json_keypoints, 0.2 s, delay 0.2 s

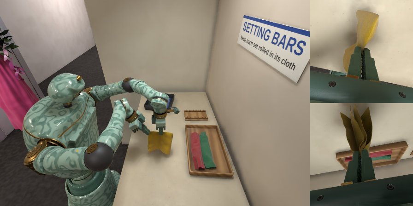R 509 -9 173, 54 2 -84, -3 100 1, 4. L 584 -10 172, -1 0 -100, 4 -100 0, 4. Base. Camera 616 -607 786, -8 82 -57, 100 5 -5
{"right": {"points": [445.1, -11.4, 274.4, 509.7, -20.4, 173.0, 508.9, 3.1, 173.2]}, "left": {"points": [584.8, -9.8, 291.9, 584.1, -21.5, 171.9, 583.1, 2.3, 172.0]}, "base": [0.0, 0.0, 0.000]}

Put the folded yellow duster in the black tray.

{"right": {"points": [444.7, -11.4, 285.6, 509.3, -19.6, 184.2, 508.6, 1.9, 184.4]}, "left": {"points": [584.4, -8.9, 302.3, 583.7, -19.2, 182.3, 582.9, 1.9, 182.3]}, "base": [-0.1, 0.0, 0.000]}
